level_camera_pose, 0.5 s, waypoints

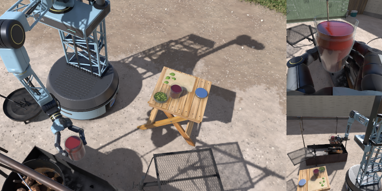R -275 1260 494, 57 31 -76, -80 0 -60, 85, tips 0 -56 176, 30 51 178, 0 53 178, -30 51 178. Camera 1937, 6 83 56, 100 -7 0
R431815374557531424420500440085t500500500i500500500m500500500r500500500

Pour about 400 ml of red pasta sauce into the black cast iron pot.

R402819364536530412408500462070t500530495i500482498m500481498r500482498
